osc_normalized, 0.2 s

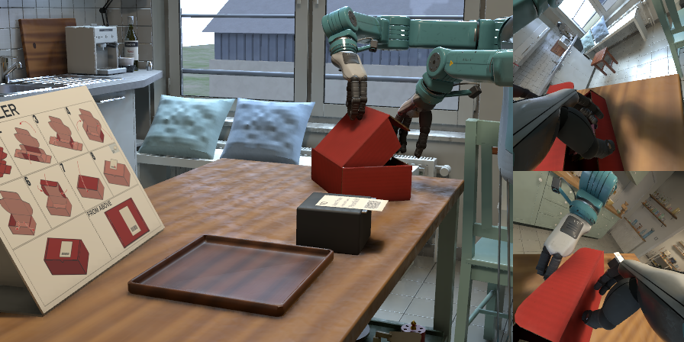R 557 -24 1025, 1 0 -100, 6 100 0, 43, tips 15 18 124, 20 76 125, 4 76 125. L 441 29 945, 10 3 -99, -29 96 0, 44, tips 15 -17 124, 21 -76 126, 4 -76 125. Base. Camera 1079 1603 1253, -18 -96 -21, -98 18 0

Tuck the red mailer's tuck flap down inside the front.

[-0.001, -0.003, -0.002, 0.000, 0.000, 0.000, 0.11, 0.000, 0.000, 0.000, 0.000, 0.000, 0.000, 0.000, 0.000, 0.000, 0.000, 0.000, 0.000, 0.000, 0.000, 0.000, 0.10, 0.000, 0.000, 0.000, 0.000, 0.000, 0.000, 0.000, 0.000, 0.000, 0.000, 0.000, 0.000]
